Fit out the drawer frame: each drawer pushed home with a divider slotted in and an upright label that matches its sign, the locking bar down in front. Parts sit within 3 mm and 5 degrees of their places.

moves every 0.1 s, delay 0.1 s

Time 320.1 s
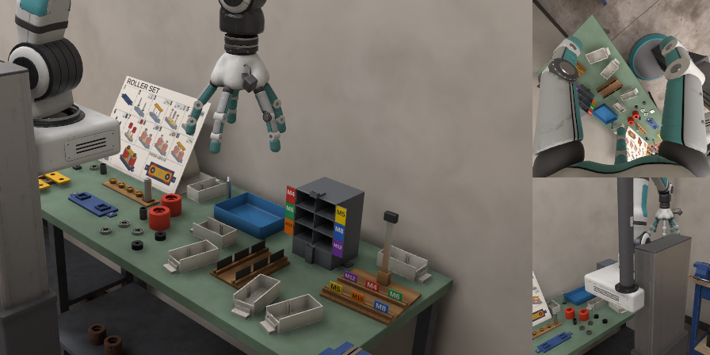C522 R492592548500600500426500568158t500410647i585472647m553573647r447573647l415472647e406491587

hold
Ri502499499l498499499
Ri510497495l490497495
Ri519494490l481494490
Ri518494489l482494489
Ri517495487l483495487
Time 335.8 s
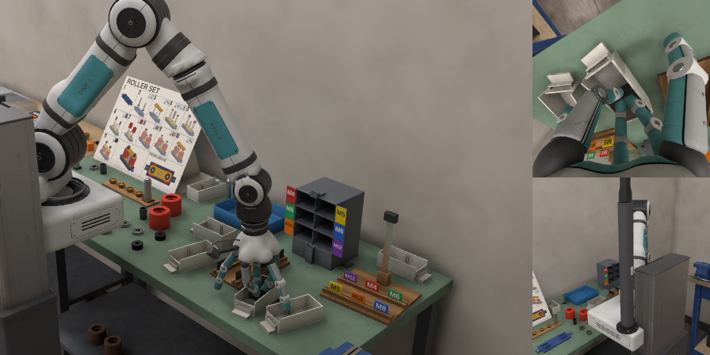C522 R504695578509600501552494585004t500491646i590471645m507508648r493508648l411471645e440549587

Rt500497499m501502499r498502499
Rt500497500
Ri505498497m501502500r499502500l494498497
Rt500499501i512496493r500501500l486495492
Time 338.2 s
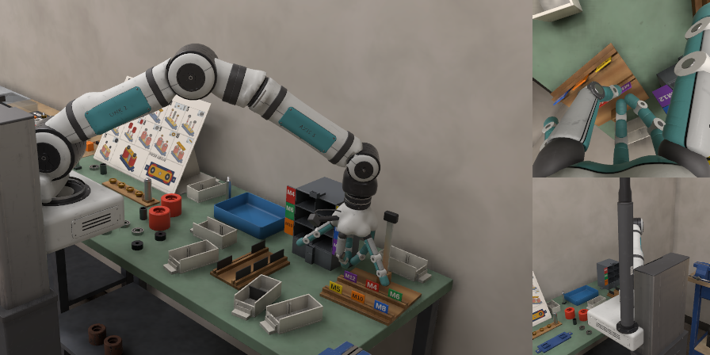C522 R557684596497600508561495579010t500487647i613463629m508511647r492511647l387464629e467577593

hold
hold
R499499500
hold
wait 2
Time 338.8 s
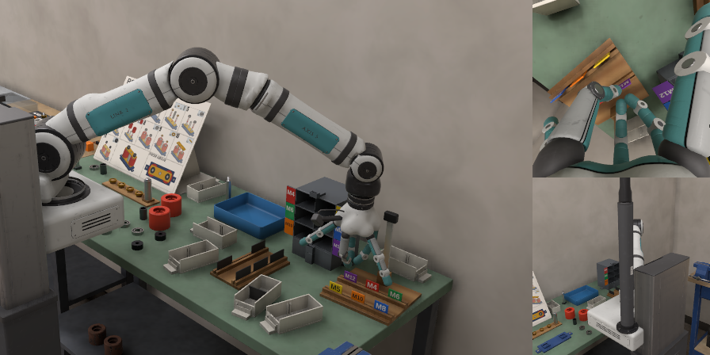C522 R558684596497600508561495579010t500487647i613463629m508511647r492511647l387464629e467578593

hold
hold
R498498500
hold
R498498501
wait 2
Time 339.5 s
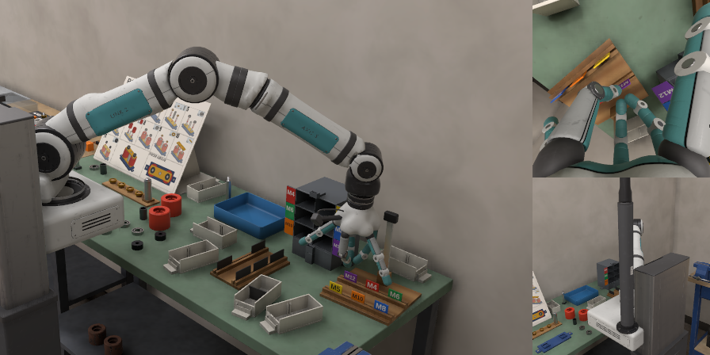C522 R557684596497600508561495579010t500487647i613463629m508511647r492511647l387464629e467577593

R500504501t500498500m501501500r499501500
R501510503500501499500
R502516505
R502518506m500501500
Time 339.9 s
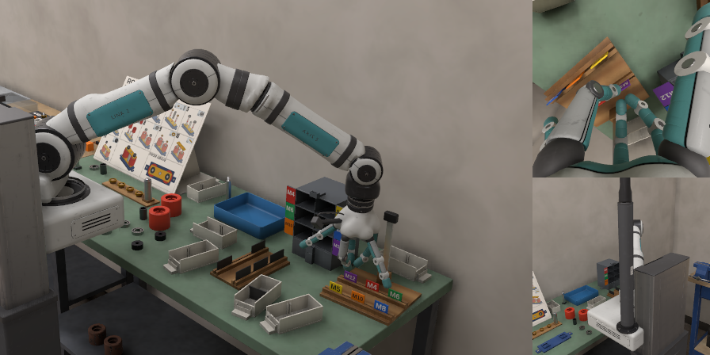C522 R558687597498600508562495578013t500485647i613463629m509511647r492511646l387464629e467579593

R500515504
R499510501
R499505500
hold
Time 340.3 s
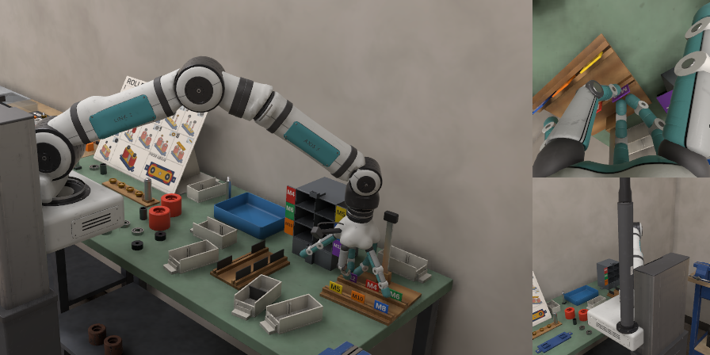C522 R559694599498600508562495578013t500485647i613463629m509512647r491512647l387464629e470583594

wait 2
Rt500504500m498497500r502497500
Rt500505500m497496500r503496500
Rt500505500m497496500r503496500
Rt500505500m497495500r503496500
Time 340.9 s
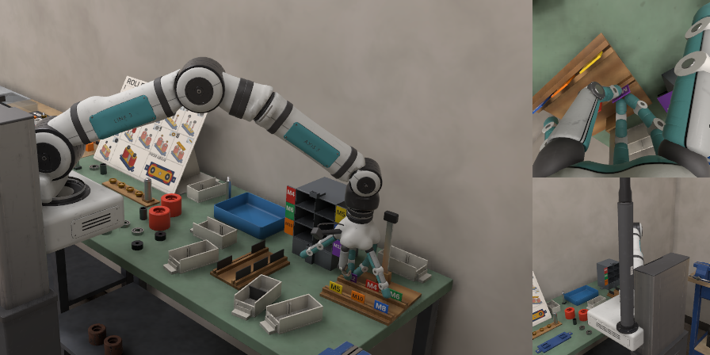C522 R559693599498600508562495578009t500488647i613463629m507510647r492510647l387464629e470583594

Rt500505500m496495500r504495501
Rm495494502r505494502
Rt500503497i499500501m496497497r504497497l501500501
Rt500506496i496501504m495495494r505495494l506501505
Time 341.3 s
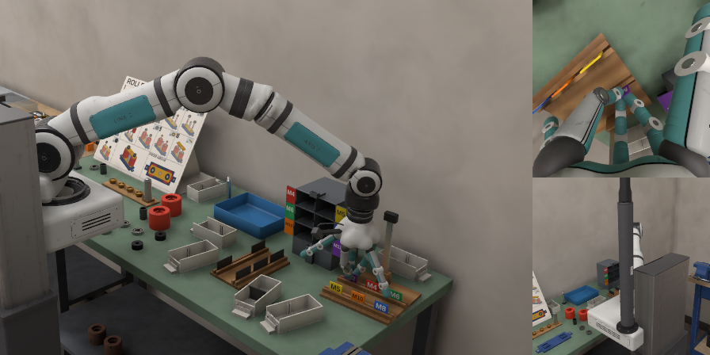C522 R559693599498600508562495578002t500492648i613463629m507507651r494507651l387464629e470583594

R498496500i493502506r505496493
R498490500t500507497i493503506m494494495r506494495l506502505
R497482499i494502505r505494496l506502505
R493476497499499499500i494502505l506502505
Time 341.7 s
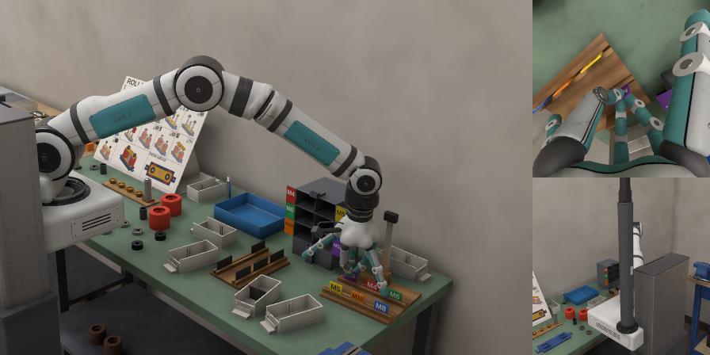C522 R559692599498600508562495578001t500493646i607465634m506508648r494508648l392465634e469582594

R483474491498498498500i494502505l506502504
R471475485497498498500i497501502l506502504
R461481481497498498500l505502503
R455490479498497498500i501500499l506502503
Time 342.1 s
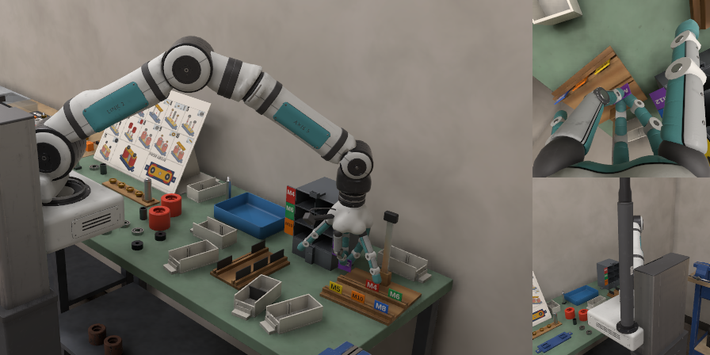C522 R550681593501600505560495580002t500494647i600467640m506508648r494508648l401468640e458565592

R451497478t500505497i498501501l505502503
R451501477499499499500
R451502477498499499500i496501502
R451502478498498500500i496501502
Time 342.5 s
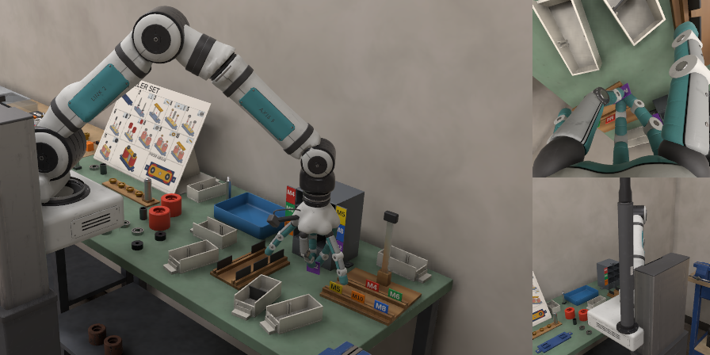C522 R530680583504600503557495582002t500494646i599468640m506508648r494508648l406470643e446553588

R451502478498498499500
R451503478i497501502
R454505479499499499500
R458507481498498498500
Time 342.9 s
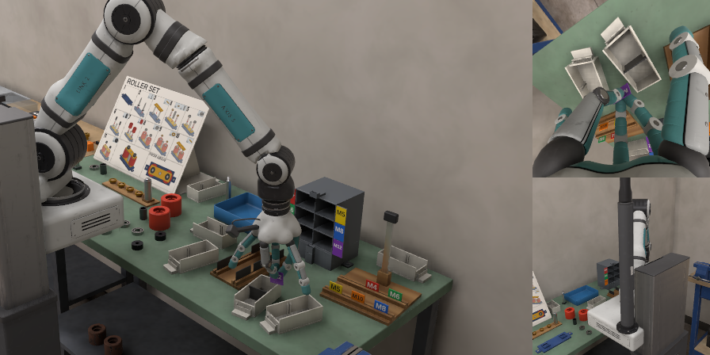C522 R511681574505600502555496583002t500494646i595469642m506508648r494508648l406470643e437547586

R467507485497498499500
R480505491498498499500
R490503496
R495501498
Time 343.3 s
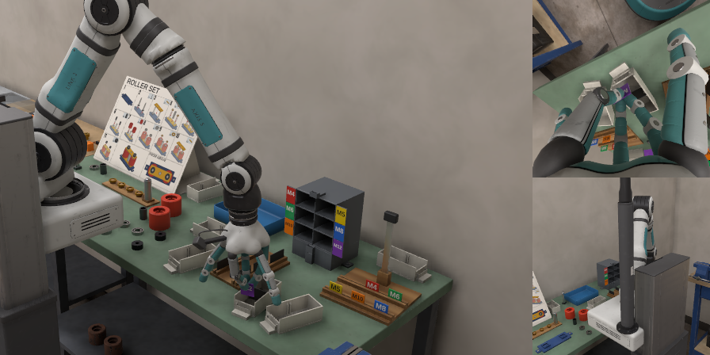C522 R497684567508600499553496585002t500494646i594470643m506508648r494508648l406470643e430543584

R498500499
hold
R499499500
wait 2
Rm493493495
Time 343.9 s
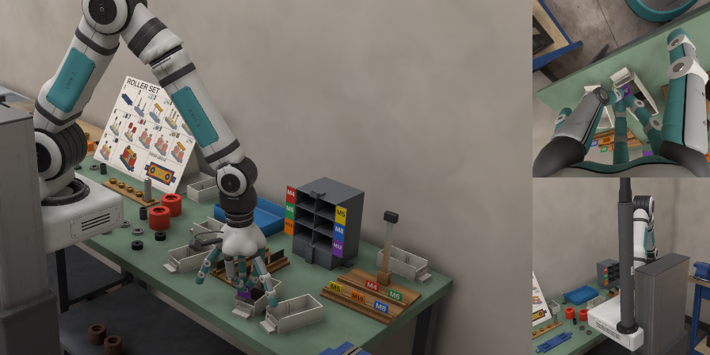C522 R496685566508600499553496585001t500494646i594470643m506508648r494508648l406470643e429543584

hold
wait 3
R500500500
hold
R500500501
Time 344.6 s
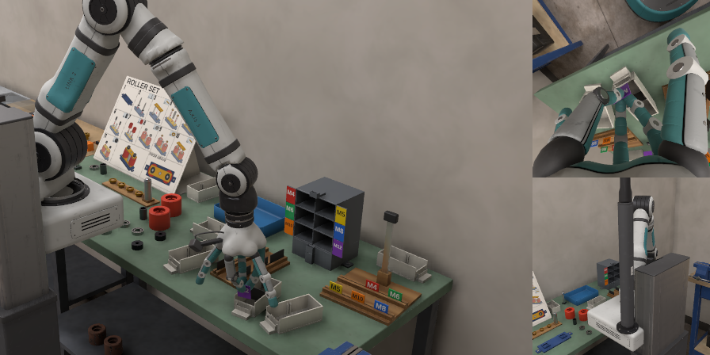C522 R496685566508600499553496585001t500493646i594470643m506508648r493508648l406470643e429543584

hold
hold
R499502499501499499500t500507496m492491493r507493495
R498504499503499497500t499511493i501500499m490488490r509489492
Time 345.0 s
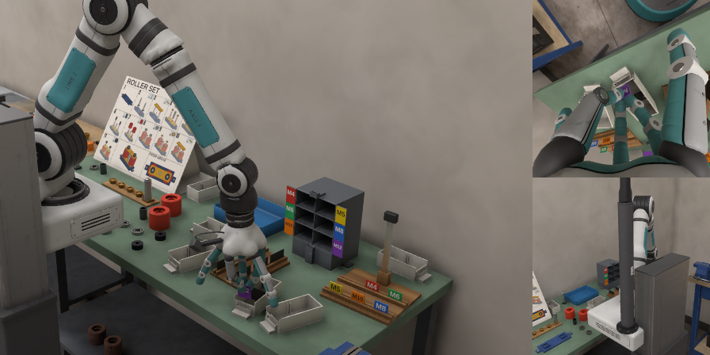C522 R496685566508600499552496585001t500494646i594470643m506508648r493508648l406470643e430543584

R498504499504499497500t499514491i499500500m488485488r511487490l501500501
R498504498504499497500i498501501l503501501
R499507499t499514491i497501502
R499509500t499514491i497501502l503501501
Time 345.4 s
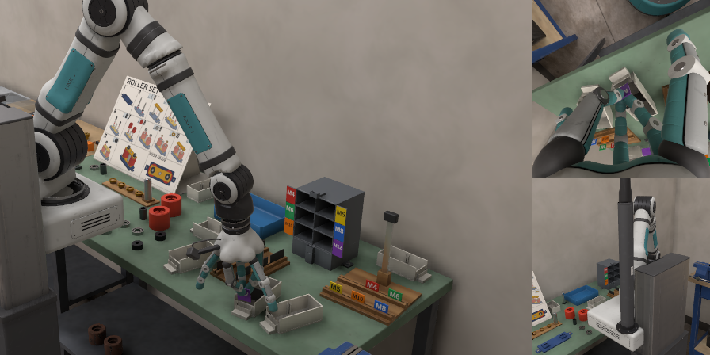C522 R496688565512599505551489585000t500494646i592470644m505507648r494507648l409471644e431544581

R501507502
R502504504
R501503503
R499503501
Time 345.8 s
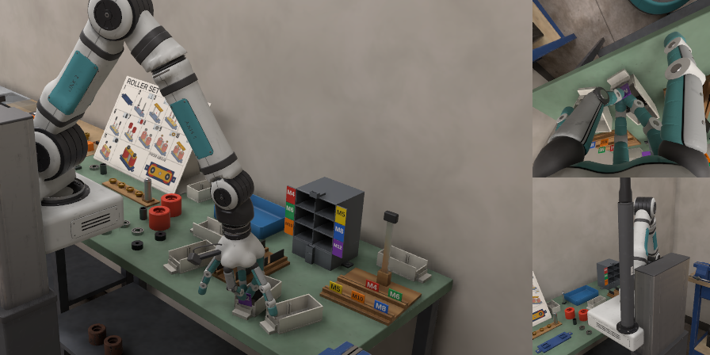C522 R497690566512599505551489586000t500494646i590471645m505507648r494507648l410471644e432545581

R498502501
R498501502501500501500
R499501501503500504500
R501502498505500507500
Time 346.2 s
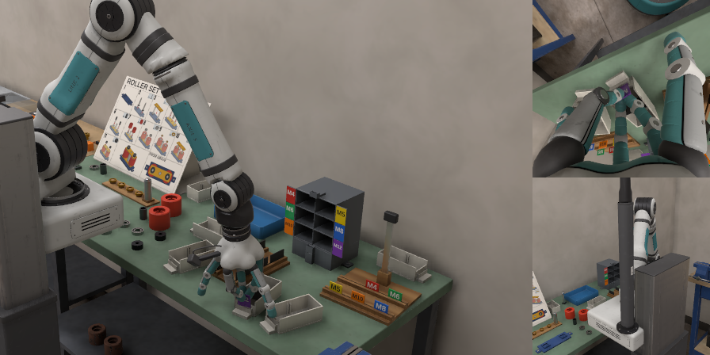C522 R496692567509599507551489585000t500494646i590471645m505507648r494507648l410471644e434546581

R502503497505500507500
R502504497504500505500
R501502499502500503500
R499500500
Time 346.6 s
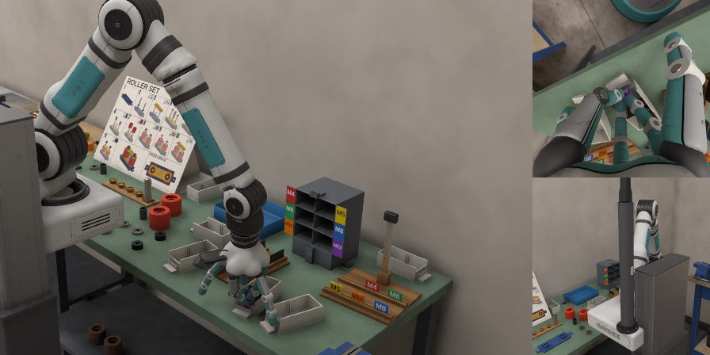C522 R497693566502599512552489585000t500494646i590471645m506507648r494507648l410471644e438549578

hold
hold
Rt499511494m490489492r508491494
Rt500504498m497496497r503497498
Rt500499500m500500499r500501500
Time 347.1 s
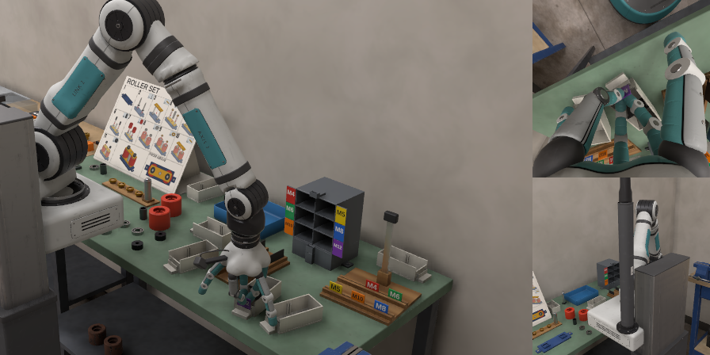C522 R497693566501599513552489585001t500494646i590471645m506507648r494507648l410471644e438549578

Rm500501500
Rr499501500
Rt500500499m500501500r499501500
Rt500497499m501502499r498503500
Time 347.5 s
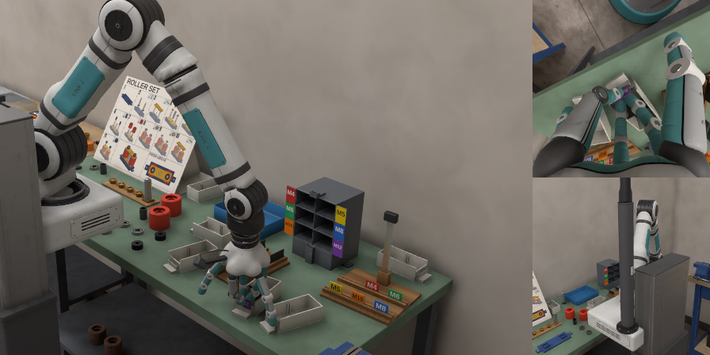C522 R497693566501599512552489585004t500492647i590471645m507509648r493508648l410471644e438549578

Rt500493499i507498496m502504499r496506499l492498496
Ri513496492l485495491
Rt500497501i513496492m501502500r498504500l485495490
Ri513496491r501500500l487495490
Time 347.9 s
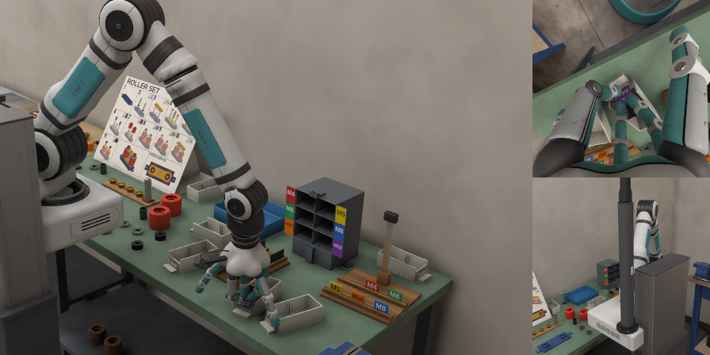C522 R497693566501599512552489585015t500485646i601468639m509512647r490513647l398467637e438549578

Ri511496491l491497493
R500500500499500500500i508497493m500500499
R500504501496500500500l496499497
R500508502493500501500
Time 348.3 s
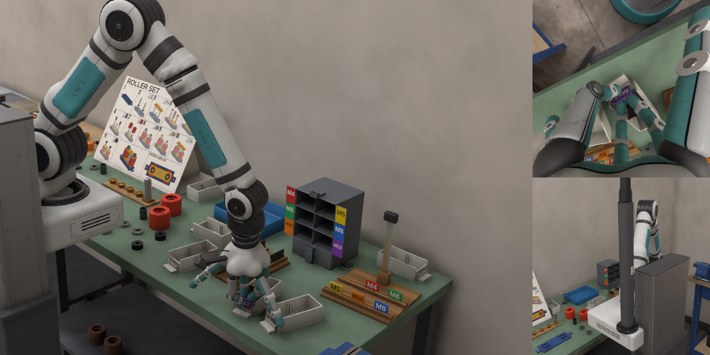C522 R497694566501600510552491585013t500486647i611464630m509512646r491512647l388464630e439549579

R500510503492501501500
R500509503492501500500i501500499
R500506502495500500500
R499504501m503501502r497501501
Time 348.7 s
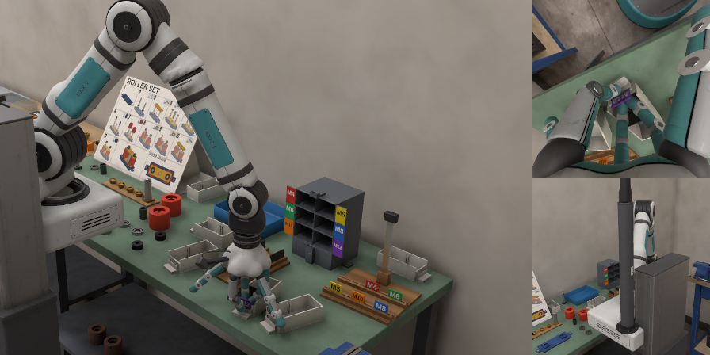C522 R497697567501600500553500585009t500486647i612464629m506510645r494510645l387463629e441550581

Rm504502503r495502502
Rm505502503
Rm506502502r494502502
Rr493502502
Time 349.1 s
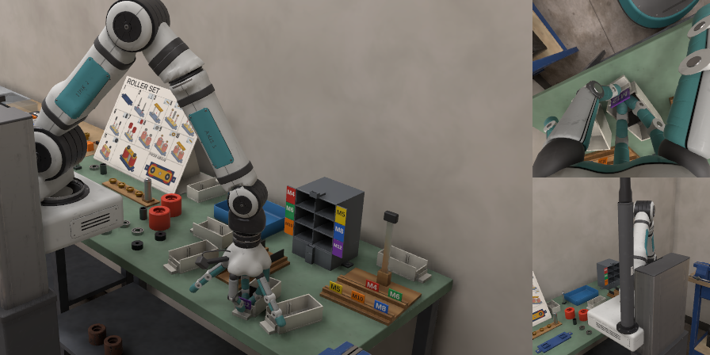C522 R497697567501600500553499585010t500486647i613464629m506511646r494511646l387463629e441550581

Rt500504500m501497501r498498501
Rt500506500m500496501r500497501
Rt500500499m499496500r501496500
Rm497493501r503495500
Rm496493502r504493502
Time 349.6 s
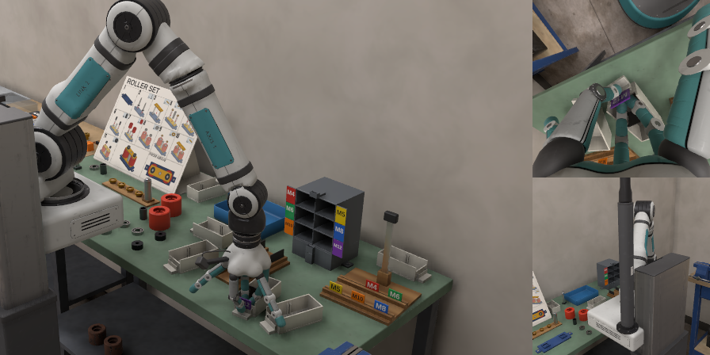C522 R497697567501600500553500585008t500487648i613464629m506509648r494510647l387463629e441550581

Rt500508497i499500501m496495496r504495497
Rt500518491i495501504m490488487r510488488l503501503
Rt500526483i494502505m485482480r514482479l506502505
R499497500t500526482i494502505m485479480r515479479l507502506
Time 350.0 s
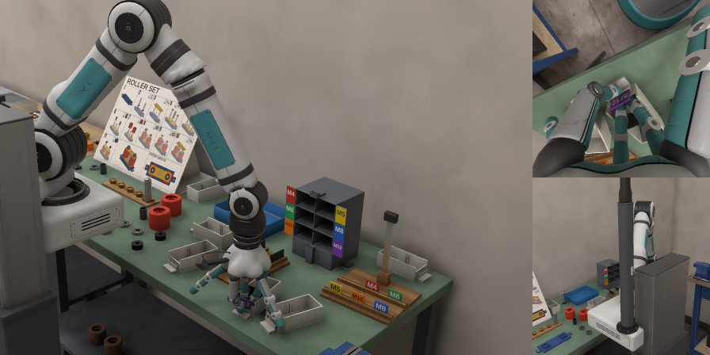C522 R497698567500600500552500585005t500489646i610464631m506508648r494508649l389464631e441551581

R500491500t500524483i494502505r513480482l506502505
R503484505i494502505l506502505
R510478512501501499500i494502504m487479483l506502505
R518477521503502498500i494502504l506502504
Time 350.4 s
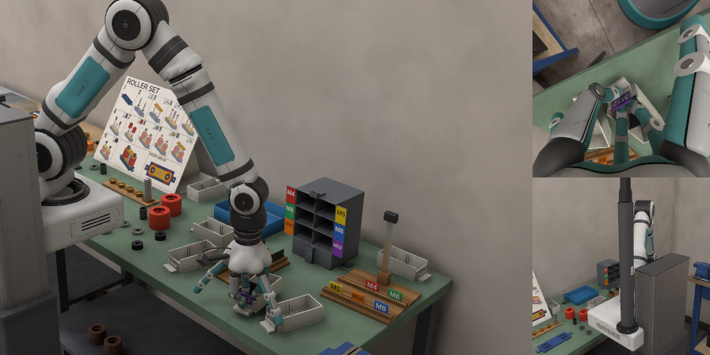C522 R498694567500600500553500585004t500489646i604466637m505508648r495509648l395466636e439549582

R526479529504503498500i494502504r512480483l503501502
R531485534504503498500i493502504
R533492536504503497500i493502504l503501502
R532499535504503497500
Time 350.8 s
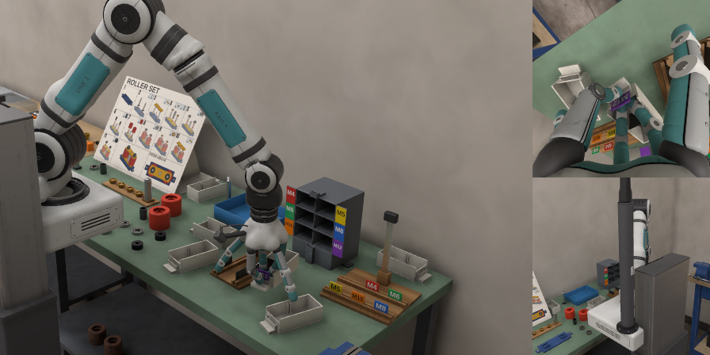C522 R508686580503600504556495583004t500489646i596469641m505508648r495509648l401468640e439548587

R528504532504503497500i495502502
R522505524
R513503514502501498500
R506502507
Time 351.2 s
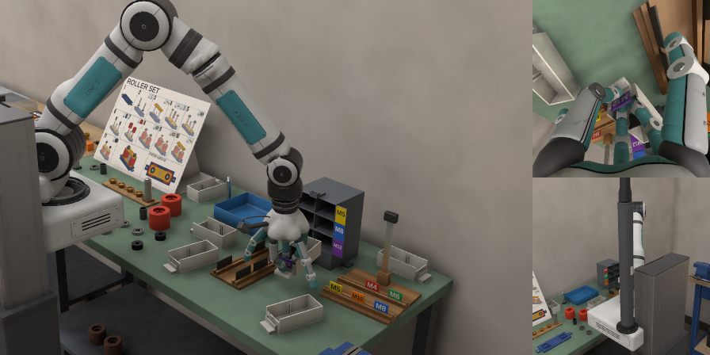C522 R521687594506599508559490580004t500489646i589471645m505508648r495509648l403469642e445552592

R502500503
R500499501
R499499500
R499499500
